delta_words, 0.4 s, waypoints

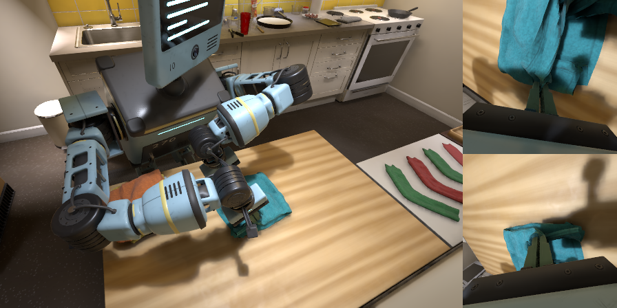R 90 585 364, 36 91 20, -81 41 -42, 3. L 22 587 503, 39 91 14, -80 41 -44, 5. Base. Camera 648, 3 68 73, 100 -4 0

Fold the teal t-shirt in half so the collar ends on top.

R left 12 down 19 near 6 tipaway 1 tipright 1 close 3 L left 11 down 19 near 6 tipaway 1 tipright 1 close 5 B500500500
